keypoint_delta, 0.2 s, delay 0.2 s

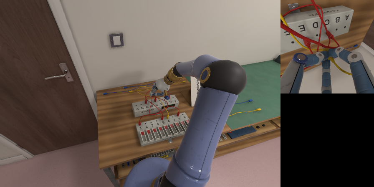R 80 562 581, -48 85 19, -80 -52 29, 3, tips 0 -5 142, 11 4 145, -11 4 145. Base. Head -15 44. Camera 1509, 0 69 72, 100 0 0

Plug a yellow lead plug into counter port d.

R501532498505504497487490505t500514491i473487480m528487480 B500500500
